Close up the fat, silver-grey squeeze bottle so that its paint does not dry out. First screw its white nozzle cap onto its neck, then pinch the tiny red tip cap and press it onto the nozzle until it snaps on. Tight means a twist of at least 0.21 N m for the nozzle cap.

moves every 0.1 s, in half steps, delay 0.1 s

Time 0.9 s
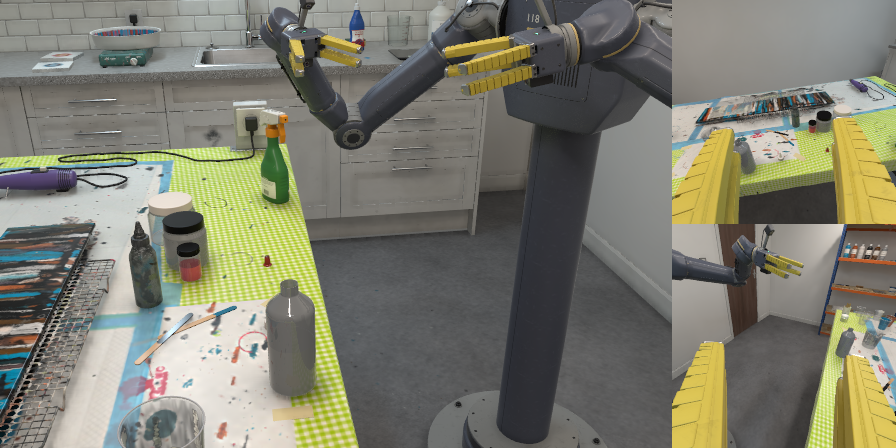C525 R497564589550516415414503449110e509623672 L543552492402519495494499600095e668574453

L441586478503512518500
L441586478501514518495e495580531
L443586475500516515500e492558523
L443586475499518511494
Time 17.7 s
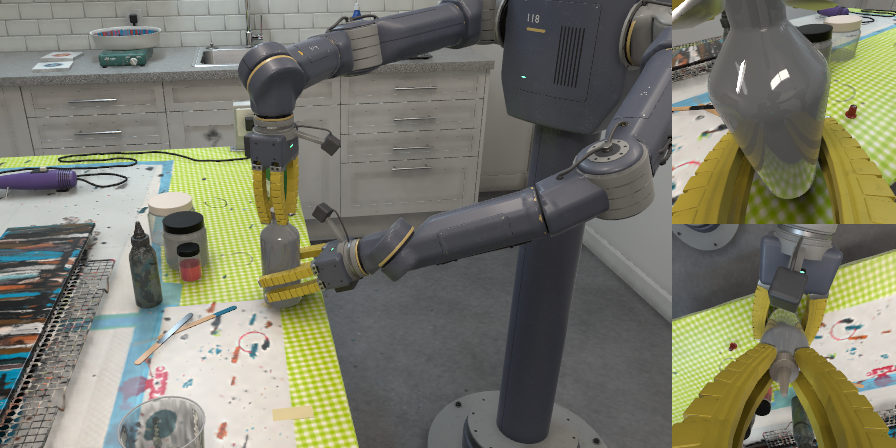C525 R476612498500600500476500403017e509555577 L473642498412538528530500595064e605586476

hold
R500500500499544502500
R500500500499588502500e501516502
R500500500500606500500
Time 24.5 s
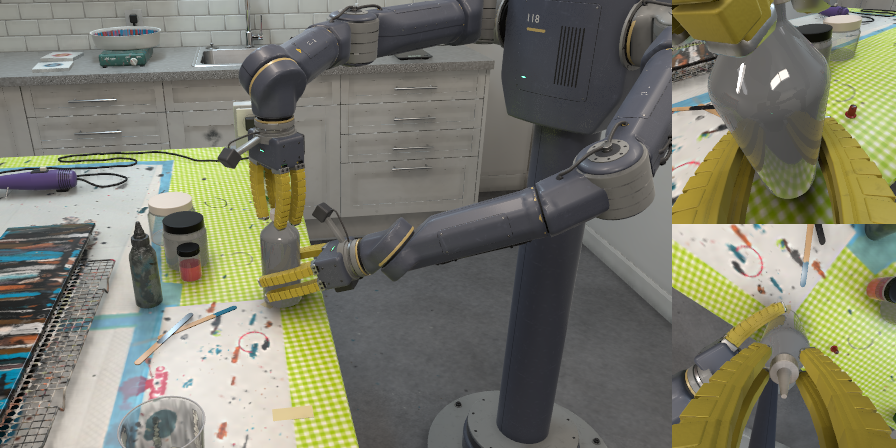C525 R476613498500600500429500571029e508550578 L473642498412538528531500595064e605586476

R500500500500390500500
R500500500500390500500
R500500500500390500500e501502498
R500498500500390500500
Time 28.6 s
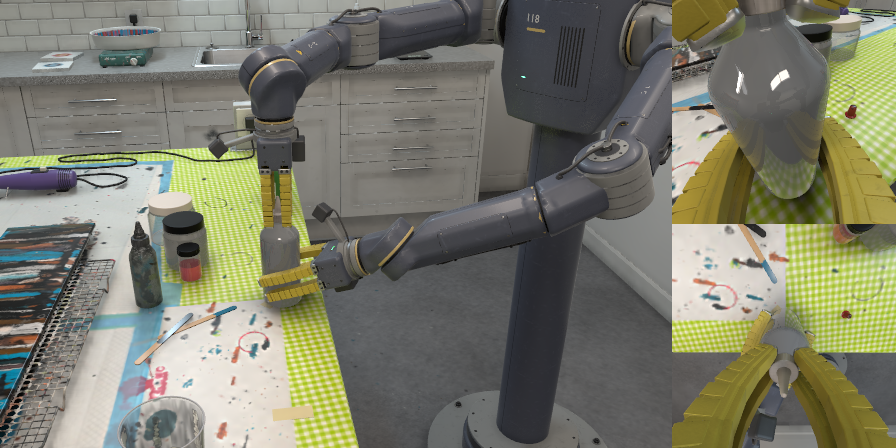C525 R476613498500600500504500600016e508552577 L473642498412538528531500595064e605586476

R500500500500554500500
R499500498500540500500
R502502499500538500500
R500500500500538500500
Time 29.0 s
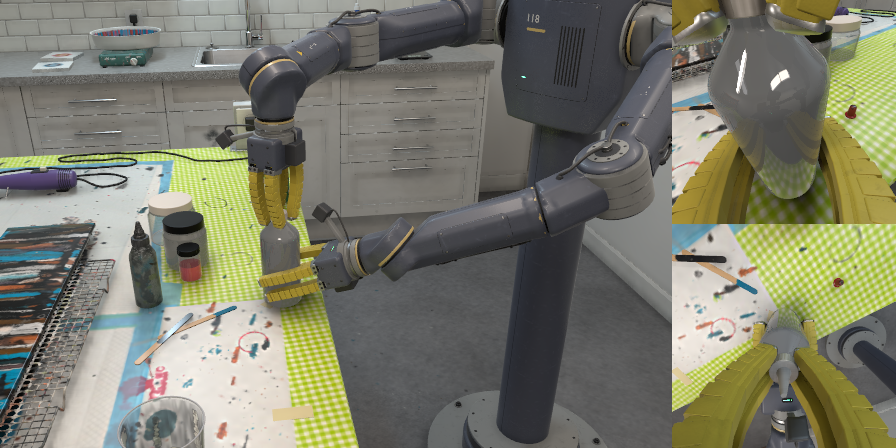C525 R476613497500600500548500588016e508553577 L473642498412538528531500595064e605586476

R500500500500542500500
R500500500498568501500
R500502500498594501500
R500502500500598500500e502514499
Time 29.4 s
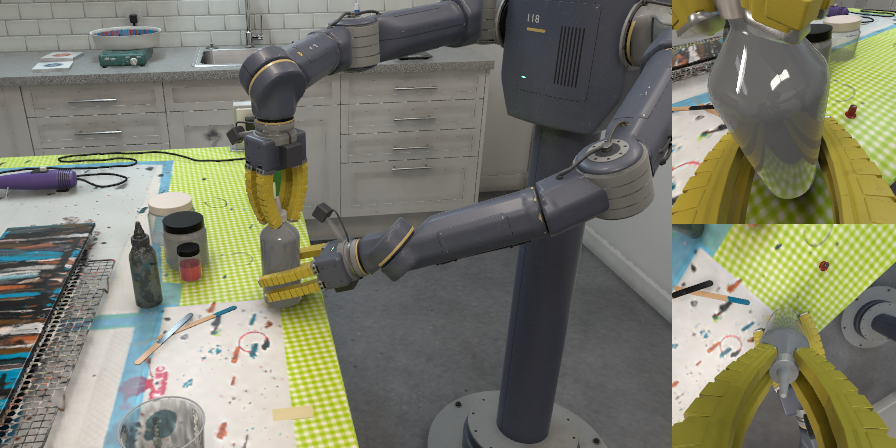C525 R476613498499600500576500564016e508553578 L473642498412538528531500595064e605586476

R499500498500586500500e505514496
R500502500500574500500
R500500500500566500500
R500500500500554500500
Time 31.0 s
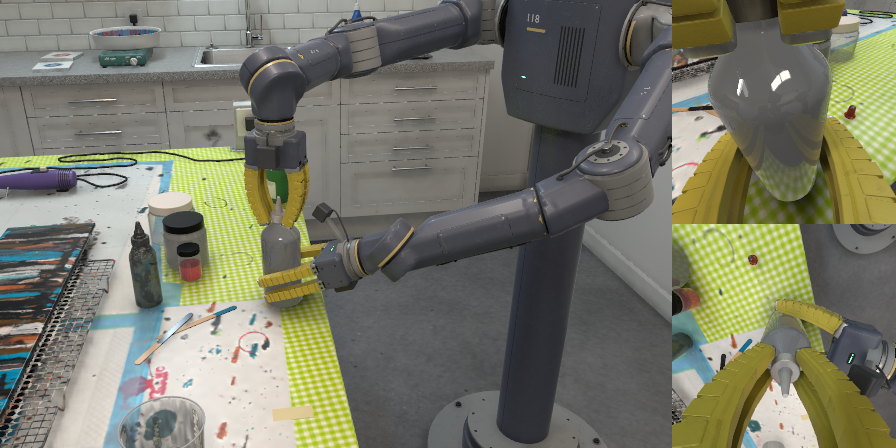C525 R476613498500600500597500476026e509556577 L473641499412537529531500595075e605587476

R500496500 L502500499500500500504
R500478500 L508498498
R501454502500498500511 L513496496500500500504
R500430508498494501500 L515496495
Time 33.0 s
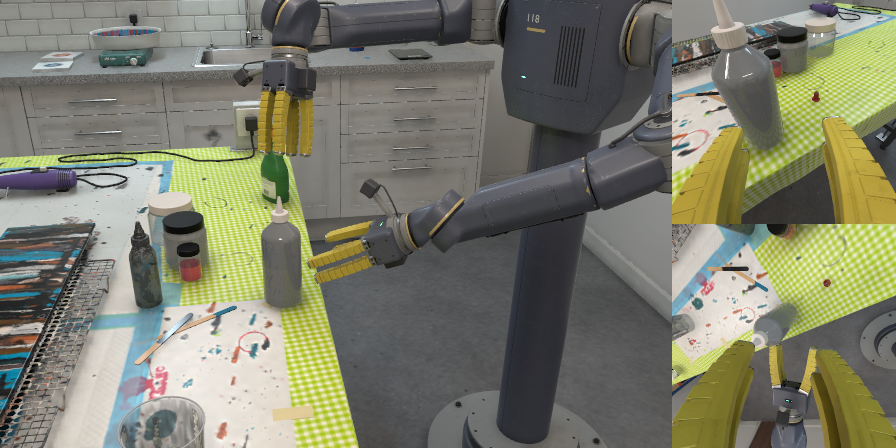C525 R478590520494593465542534584064e482553625 L495634503413542526529500596079e619570463

R503490532488448524505 L502498541498500492491
R502490535488448524500 L495500539498500492500e466472512
R503488537488448524500 L486500536498498494490e461476518
R503488539488448524500 L478502532498498494500e454474522
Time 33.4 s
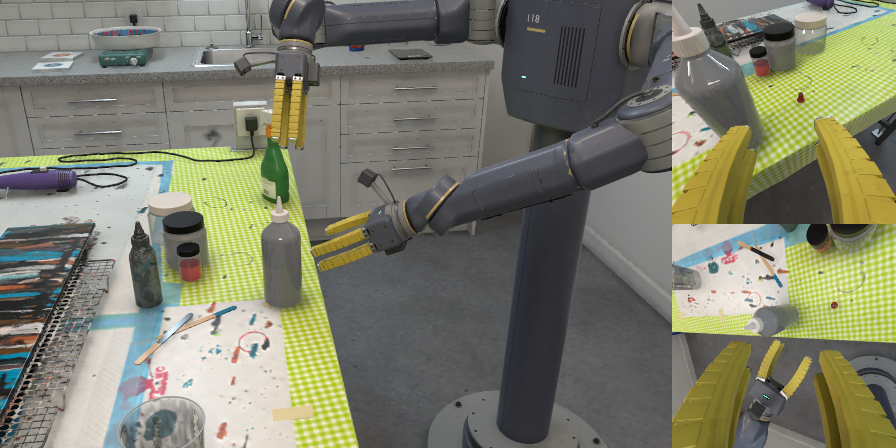C525 R479588527493589454500546589070e479554638 L495634512415547525528500596066e612563465

R503486539488448524505 L471498529498498492490e452472527
R503488537490452528500 L469500530498498492500e450472529
R503490532489454533503 L469500528498498494491
R502492529490454536500 L468504524498500494500
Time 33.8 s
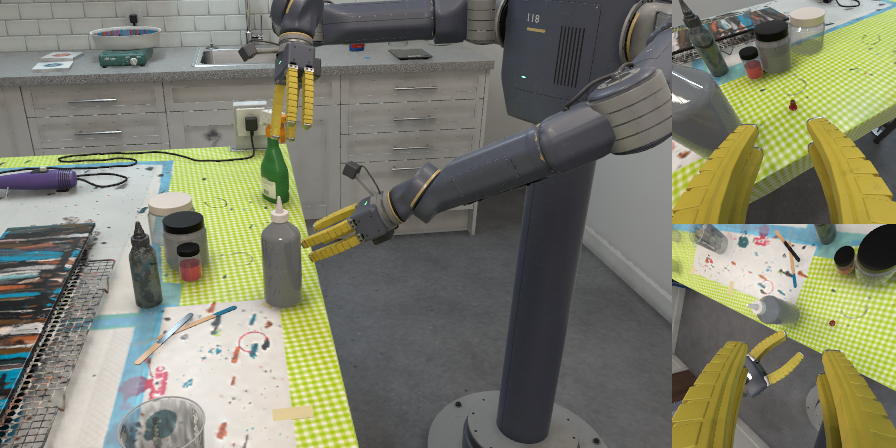C525 R479585535495583445458548577076e478554651 L489634519417551523527500596051e603558470

R502492527488456537500 L464506521498500494492
R502490527488458537500 L464508519498498494500
R502490529489458539505 L464508519499498496495
R503490530489456539500 L470508517499498496500
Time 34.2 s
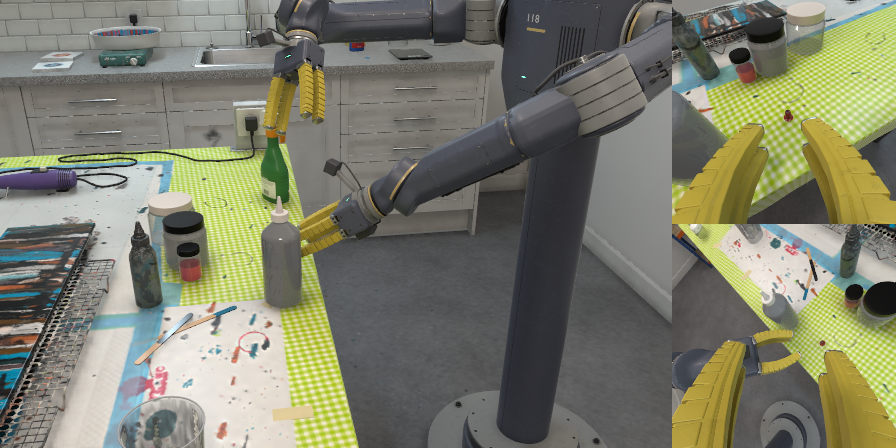C525 R480583541492576436425537554080e479555663 L482635524419554522526500597039e593554477

R503490530489456539503 L475510514499500496497
R503490530488458537500 L479510508499500498500
R502490529490460536500 L485512505500500500497
R503492524492468529500 L487514506
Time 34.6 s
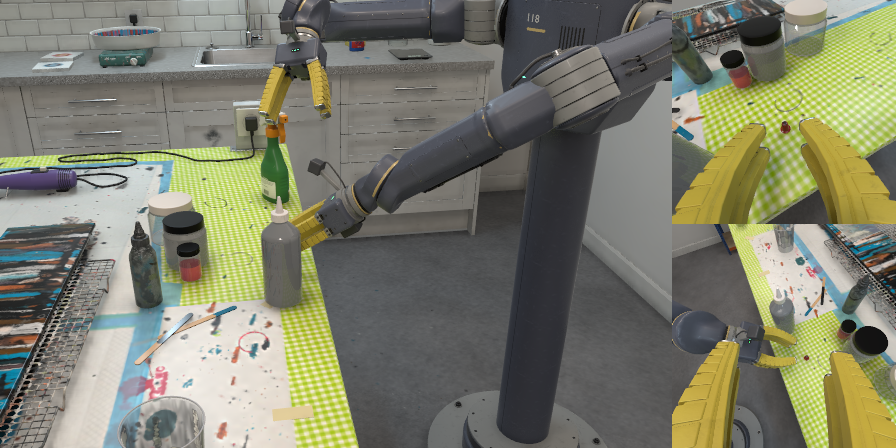C525 R480581547493569428404515524090e481556675 L476637527420556521526500597035e587554483

R503494518494476521500 L487512506
L492508502
R501500502499496502500
L500500500
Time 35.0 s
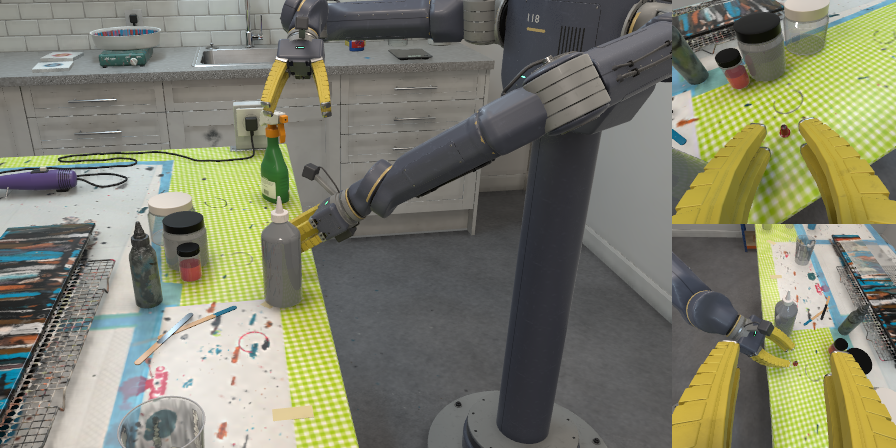C525 R481579551495564423400500506090e482556681 L474639527420556521526500597034e585557485

hold
hold
hold
L487508504500500500496
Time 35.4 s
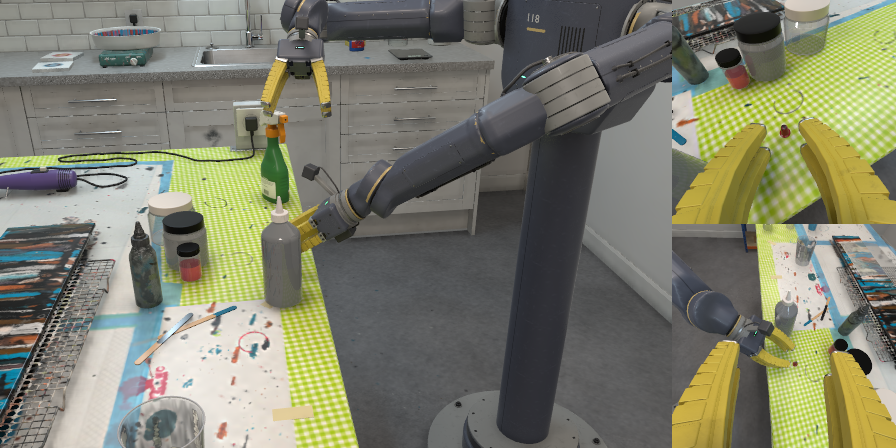C525 R481579551496564423400500506090e482557681 L474639527420556521526500597034e585557485

L473516506
L462524511
L459524510
L465522510500498500493
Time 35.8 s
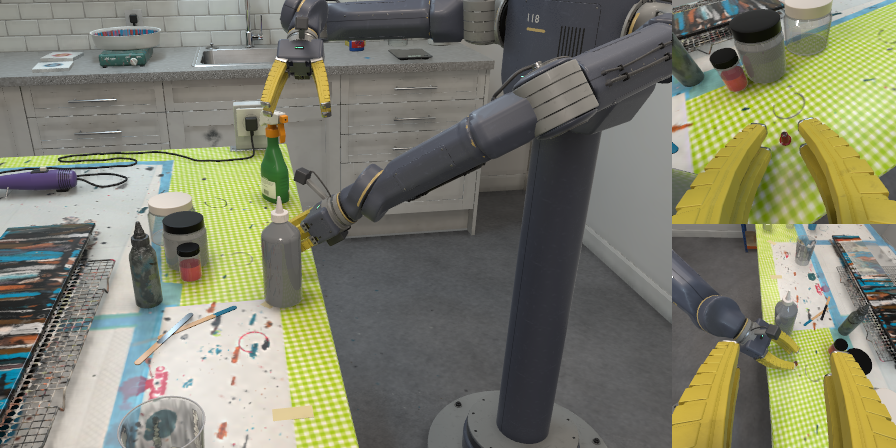C525 R481580551496564423400500506090e482557681 L469642529420556522526500597032e582560489

L478518504500498500491
L488514501
L492514502
L494508502
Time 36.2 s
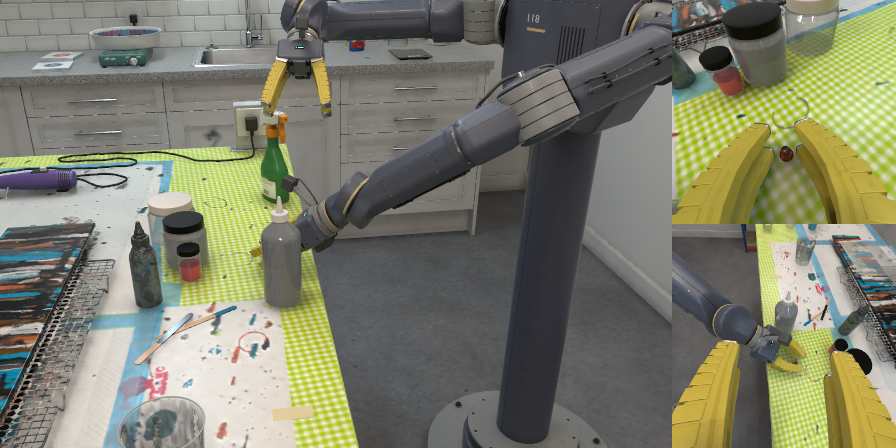C525 R481579551496564423400500506090e482557681 L463646530420556521525499597025e578564494

hold
L498502501500500500482
hold
hold
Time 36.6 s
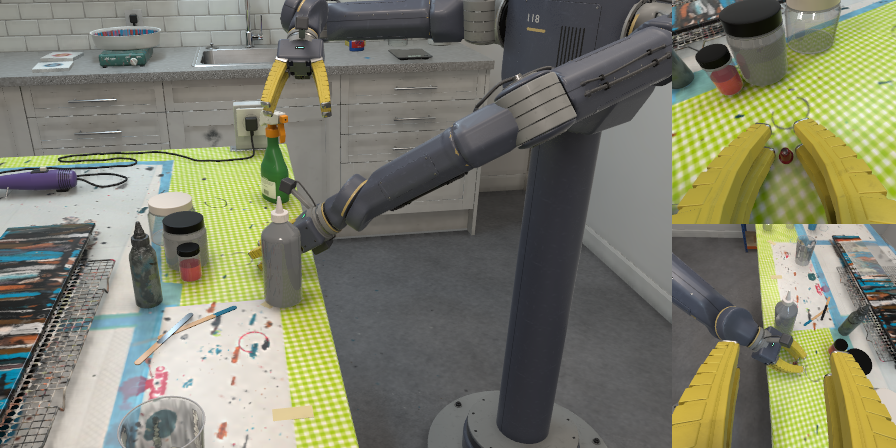C525 R481579551496564423400500506090e482557681 L463647530420556521525500597019e578565495

hold
hold
hold
L510480499509506502504
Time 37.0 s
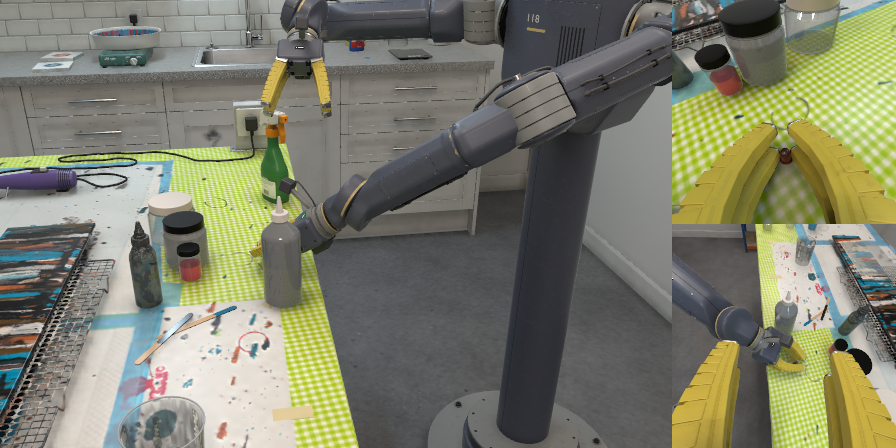C525 R481579551496564423400500506090e482557681 L463647530420556521525500597011e577565495

L520456496518512505500
L533428490527518507500
L543412491529522508500
L553402488529524506500
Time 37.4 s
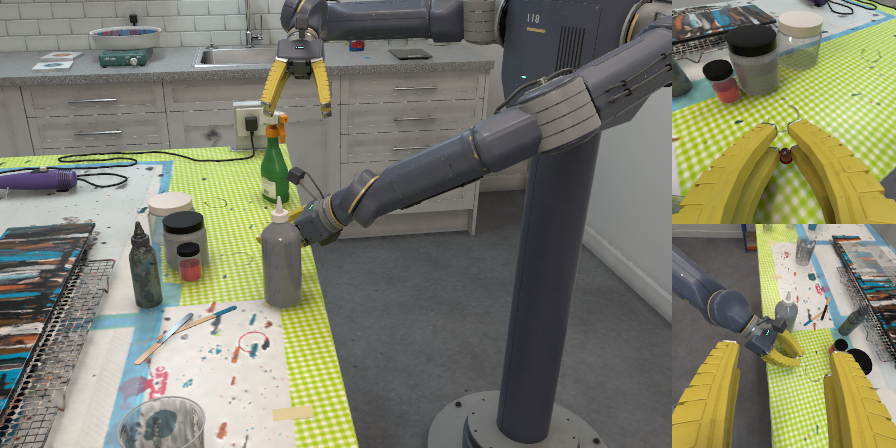C525 R481580551496564423400500506090e482557681 L468637529421550535534488593011e584565487

L559402487525524505500
L561404486518524503500
L562408484513522500500
L563408481506520498500
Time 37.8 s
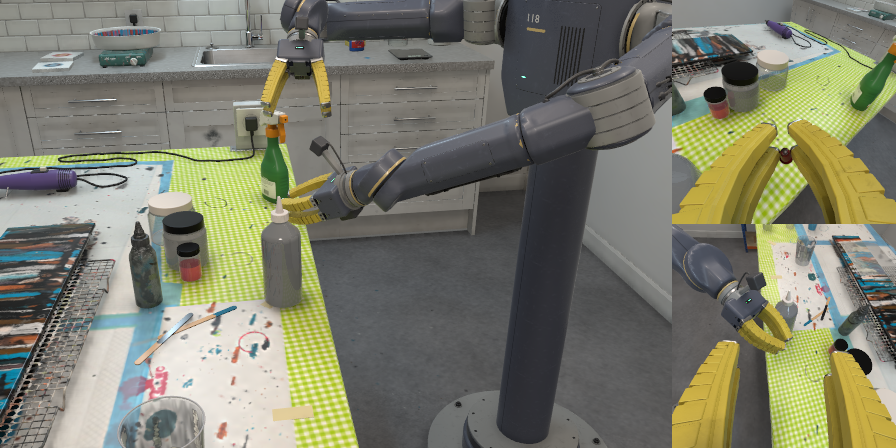C525 R481579551496564423400500506090e482557681 L480617527427541554549476584011e598559474

L565410481501518498500e549414467
L566412476497514497500e550404473
L565414474493510496500e552398478
L566414470488506495500e556390485
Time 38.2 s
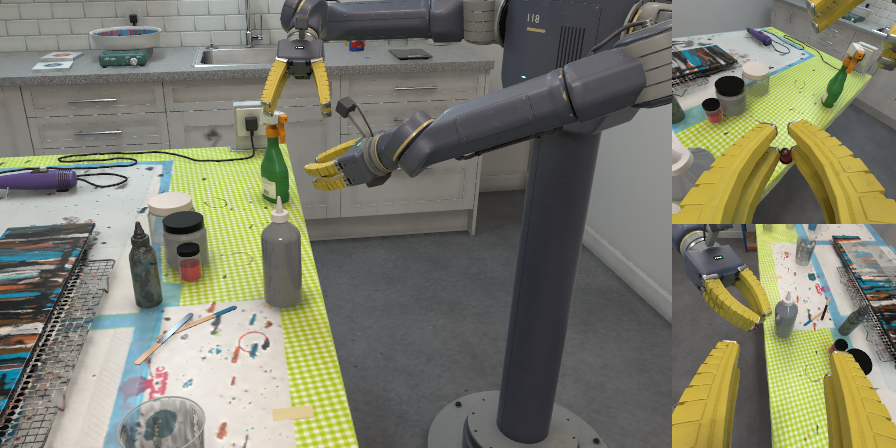C525 R481580551496564423400500506090e482557681 L494598522433542561557475579011e608542466

L566416470484502496500e558382493
L565416466482496497500
L564416464480490496500
L565416460480484496500
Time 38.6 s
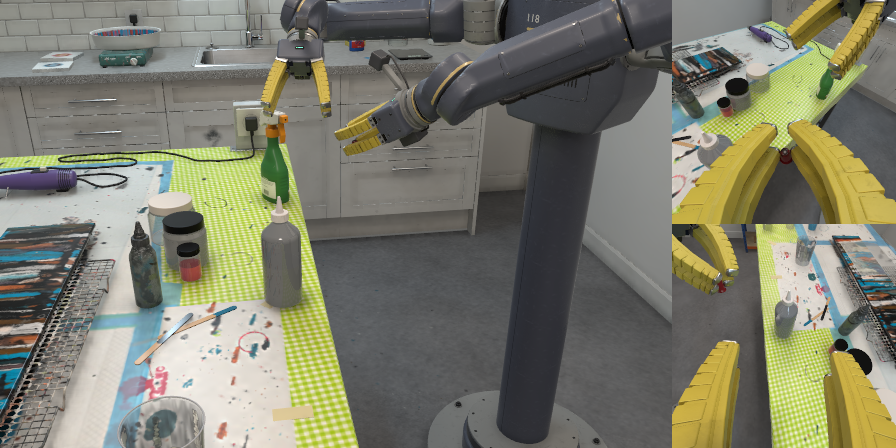C525 R481580551496564423400500506090e482557681 L508581515434550556555483582011e621519464

L565416458479478498500
L564418456480472502500
L554428457483468505500
L512476457488472503500
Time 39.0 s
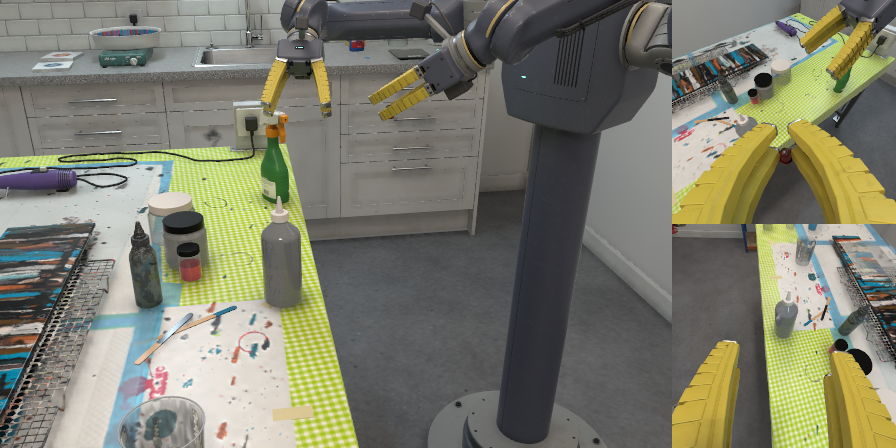C525 R481579551496564423400500506090e482557681 L521564507426556536540495591011e638493470

L465530460492482502500
L432566466
R499500498 L426574476
L427576478
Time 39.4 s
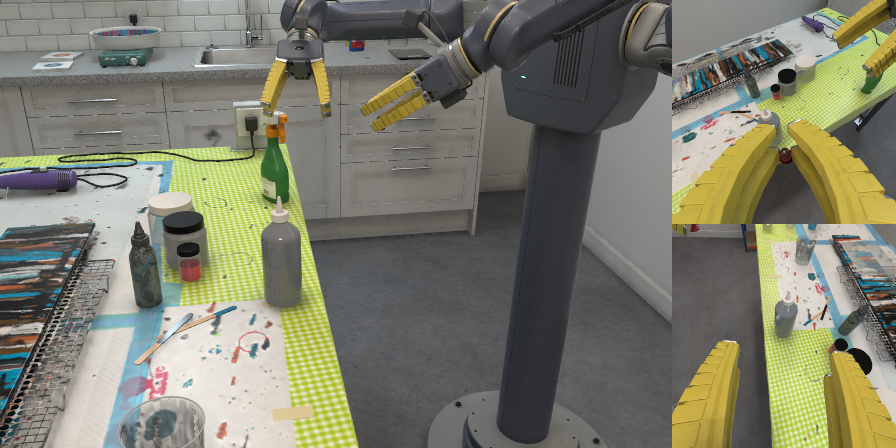C525 R481580551496564423400500506090e482557681 L513570499422557525531500595011e635491472

L425578478
L425580478
L428574482
L442560486
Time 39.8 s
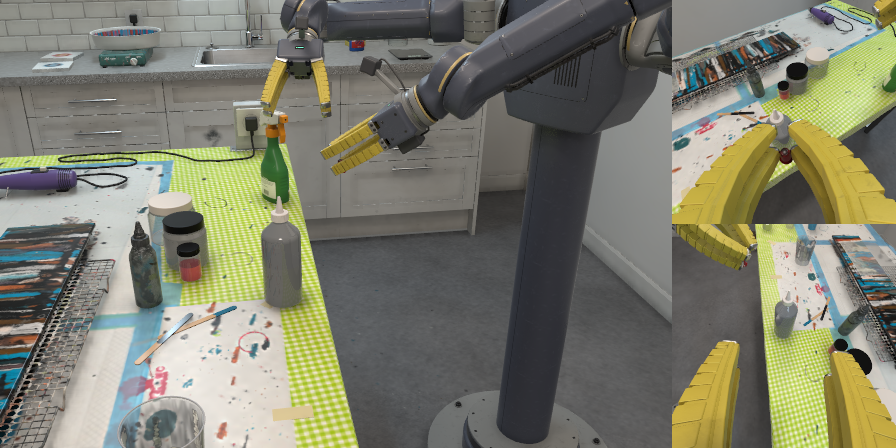C525 R481579551496564423400500506090e482557681 L498587495422557525531500595011e619507469

L459542489
L479520494
L494506495500498500500
L500500500
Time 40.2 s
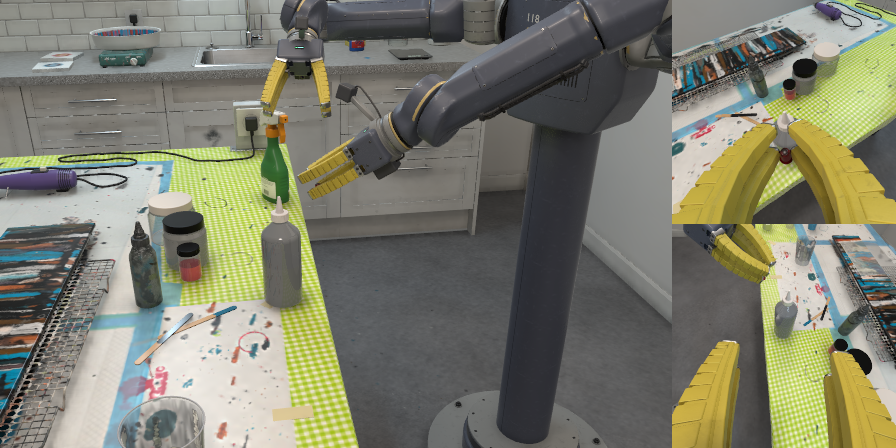C525 R481579551496564423400500506090e482557681 L490594493421557525530500595011e611518470

hold
hold
hold
L483500505
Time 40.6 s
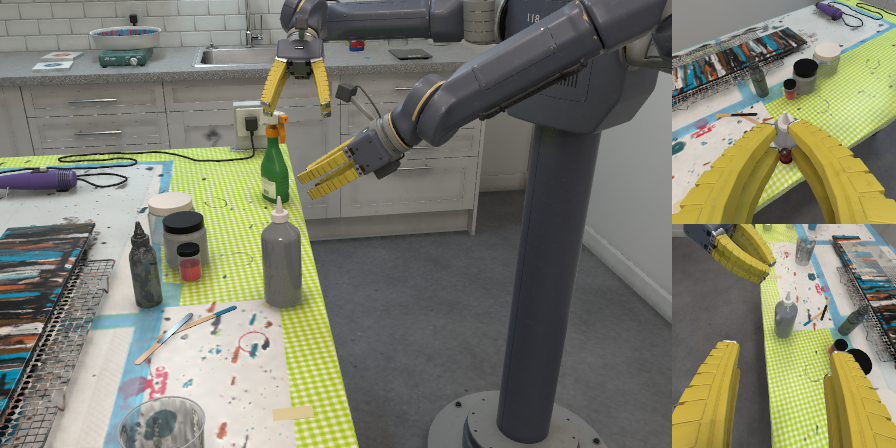C525 R481579551496564423400500506090e482557681 L490594493421557524530500596011e611517470

L460500512
L437502521
L428502525
L440508522
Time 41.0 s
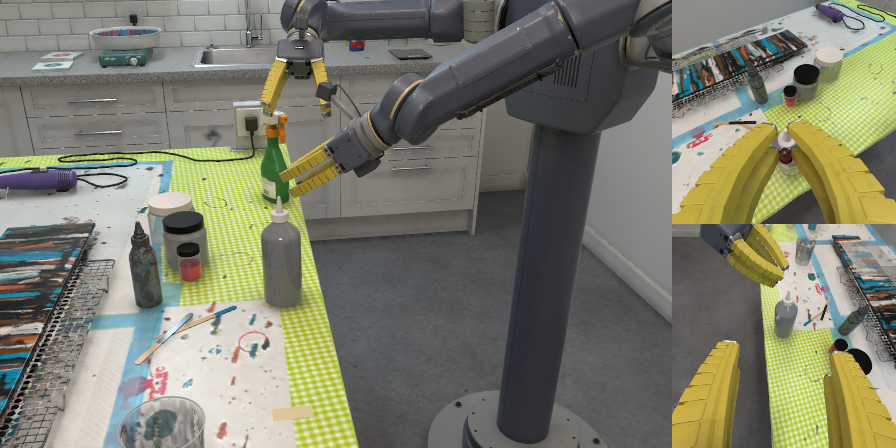C525 R481579551496564423400500506090e482557681 L481595496422557525530499595011e604519474

L460514514
L483522505
L494526502
L499526498
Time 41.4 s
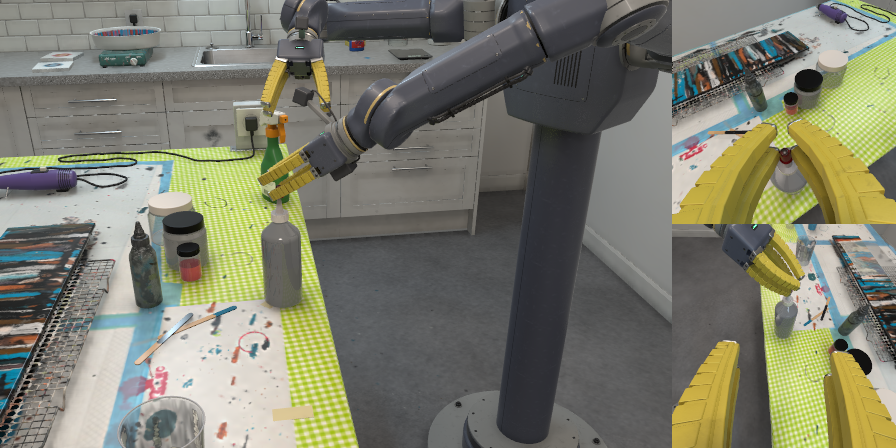C525 R481579551496564423400500506090e482557681 L473598499421557525530500595011e596523479

L499522498
L500518500
L500518500
R500500500 L502524499
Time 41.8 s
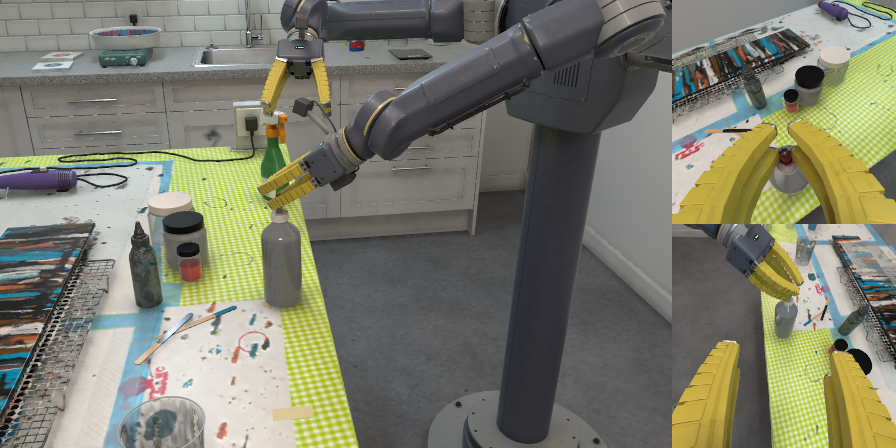C525 R481579551496564423400500506090e482557681 L473601499421556524530500596011e595527478

L502526499
L502524499500500500490
L502522499500500500493
hold
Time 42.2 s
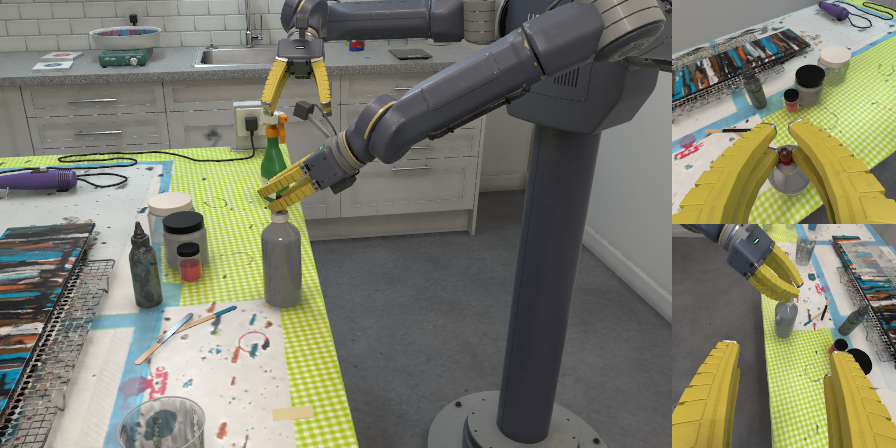C525 R481579551496564423400500506090e482557681 L473603499421556524529500596012e595528478

hold
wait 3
L502508499
L502498499499500498514
L500498500
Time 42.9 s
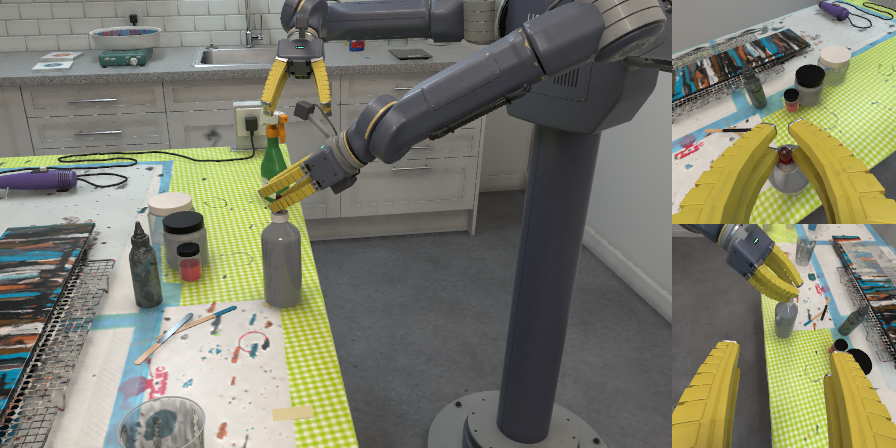C525 R481579551496564423400500506090e482557681 L473602499421556524529500596012e596528477

hold
hold
L502496499500500500512
L510486497
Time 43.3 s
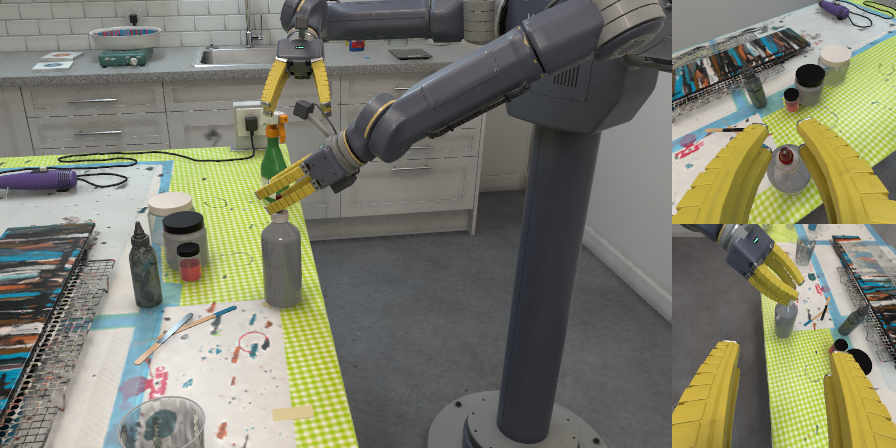C525 R481579551496564423400500506090e482557681 L473602499421556524529500596034e595527478

L519474494500500500512
L530464489
L540456488500502500516
L556444484
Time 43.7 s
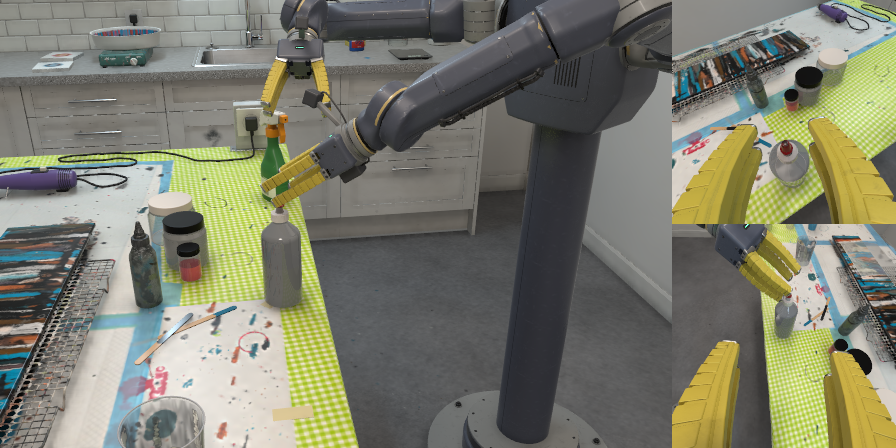C525 R481579551496564423400500506090e482557681 L478596497421556524529500596057e599523476

L567434480500500500520
L570430477
L568434478501500498512
L556446484
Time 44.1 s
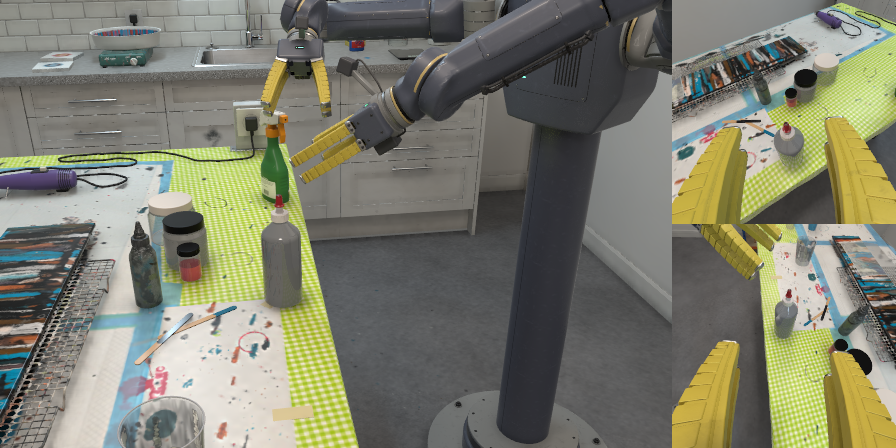C525 R481579551496564423400500506090e482557681 L492583493421556524529501596087e613510472

L538462489
L519482494500502500500
hold
hold
